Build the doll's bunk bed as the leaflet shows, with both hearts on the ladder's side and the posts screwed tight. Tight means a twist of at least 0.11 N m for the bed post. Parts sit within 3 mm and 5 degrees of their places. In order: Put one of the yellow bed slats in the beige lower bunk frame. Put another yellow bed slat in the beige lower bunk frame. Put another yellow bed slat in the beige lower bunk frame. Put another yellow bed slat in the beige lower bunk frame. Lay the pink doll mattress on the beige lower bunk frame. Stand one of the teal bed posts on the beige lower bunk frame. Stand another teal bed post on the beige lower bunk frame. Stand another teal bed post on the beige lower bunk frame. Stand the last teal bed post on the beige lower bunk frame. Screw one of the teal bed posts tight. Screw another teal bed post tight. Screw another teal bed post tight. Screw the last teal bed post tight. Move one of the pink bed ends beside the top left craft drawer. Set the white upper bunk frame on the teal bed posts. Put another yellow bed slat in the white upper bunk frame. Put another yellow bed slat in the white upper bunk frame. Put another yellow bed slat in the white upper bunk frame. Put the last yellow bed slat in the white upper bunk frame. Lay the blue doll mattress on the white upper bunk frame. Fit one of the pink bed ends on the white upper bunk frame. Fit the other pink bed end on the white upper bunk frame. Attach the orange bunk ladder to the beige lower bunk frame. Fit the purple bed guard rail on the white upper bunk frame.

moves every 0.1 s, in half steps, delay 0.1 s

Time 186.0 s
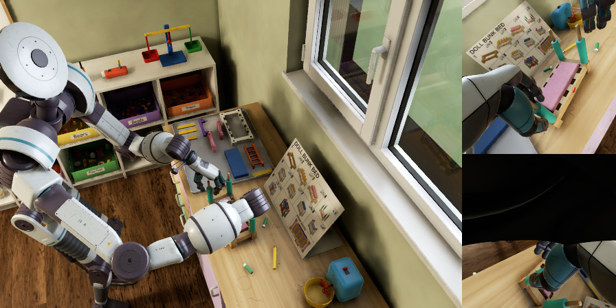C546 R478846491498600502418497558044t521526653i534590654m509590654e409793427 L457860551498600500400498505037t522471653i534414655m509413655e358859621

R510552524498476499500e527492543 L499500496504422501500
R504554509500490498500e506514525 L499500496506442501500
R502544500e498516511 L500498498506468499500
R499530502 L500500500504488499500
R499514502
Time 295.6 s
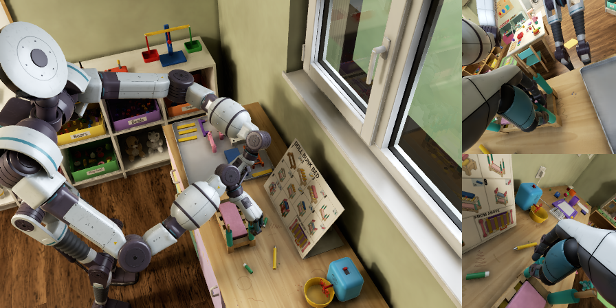C546 R501861499499600499559500419011t529542652i533571653m508578655e395831456 L485861556499600499582501557015t528460653i534425654m508425654e428784636

Rt500499500i500501500m500500499 Lt499500500i500499500m500499500
Rt500496500i499504500m500503499 Lt499503500i500496500m500496500
Rt497490500i500511500m500507499 Lt497508500i500492500m500491500
Rt495488501i500515501m501512500 Lt495513500i500489501m501486500
Rt494490501m501508500 Lt496509500i500492500m501490500
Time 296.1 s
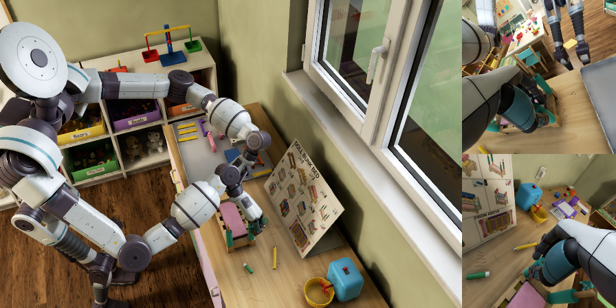C546 R501861499499600499559500419020t529538652i533576653m508582654e395831456 L485861556499600499582501557023t527464653i534420654m508420654e428784636

Rt495494501m501503501 Lt497504500m501496500
Rm500499500
Rt498499500m500498500 Li500499500
Rm500499500
L500498500500494500500
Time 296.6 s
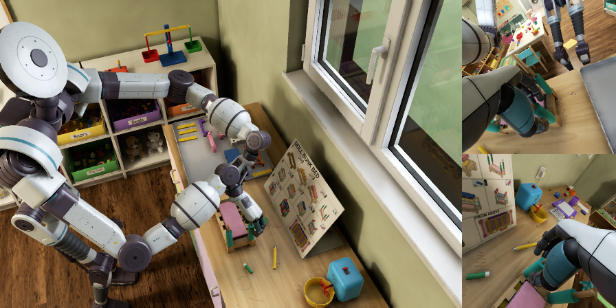C546 R501861499499600499559500419040t522528653i533588654m509589654e395831456 L485861556499600499582501557040t522473653i534412654m509412654e428784636

L500492500500478500500
R500496500 L500486502500458500500
R500482500e509490494 L499478502500432500500e467494574
R500464500 L499472502500414500500e456490591
R500448500 L499468502498406500500e450484599
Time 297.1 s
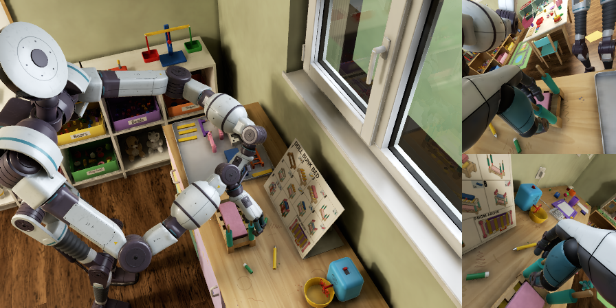C546 R502859499499600499559500419039t522528653i533588654m509589654e396831455 L485858556499600500559500581040t522473653i534412654m509412654e425784643

R499442502 L498468500496406499500e448482593
R500442500500500502500 L498470500496410499500e450478582
R502442500 L500470500498416499500e457472570
R501452494500496500500 L498476500498422499500e466470556
R500462490500490500500 L498480499498428499500e474472545
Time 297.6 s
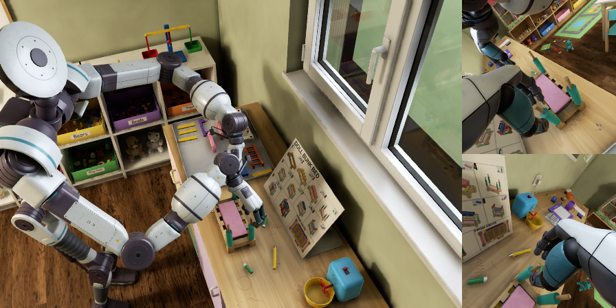C546 R502845499499600500559500419039t522528653i533588654m509589654e400826454 L485850556499600501486499599040t522473653i534412654m509412654e414778664

R500460482500486500500 L500476498498432499500e473492533
R496466474498476500500 L499476496498432499500e470528522
R493472465498468499500 L498478499498430499500e466562512
R491476455497458497500 L500478500500432498500e474566502
R490474443499448496500 L502482500500440498500
